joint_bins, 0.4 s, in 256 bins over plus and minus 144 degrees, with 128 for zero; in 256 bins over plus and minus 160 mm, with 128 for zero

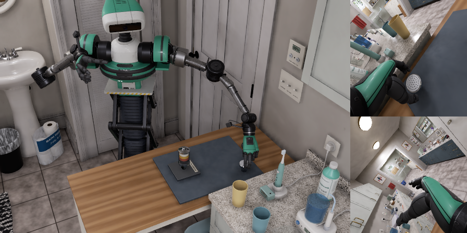R joints 76 41 -44 118 -144 58 -44, 526 -22 625, 43 90 0, 90 -43 -3, 96, tips 15 -12 123, 21 106 124, 4 106 125, -13 107 122, -28 104 102. L joints 55 75 -78 49 124 -35 -41, 457 661 78, -2 1 -100, -100 -7 2, 71, tips 15 -4 124, 23 -90 126, 7 -90 125, -10 -40 66, -22 -39 59. Torso joints 355. Base. Camera 1957 417 1390, -82 -6 -57, -7 100 -1

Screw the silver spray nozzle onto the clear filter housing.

128 128 128 128 128 128 128 255 128 128 128 128 128 128 128 128 128 128 128 128 128 128 128 126 126 129 125 130 128 126 191 128 128 128 128 128 128 128 128 128 128 128 128 128 128 128 128 128 128 128
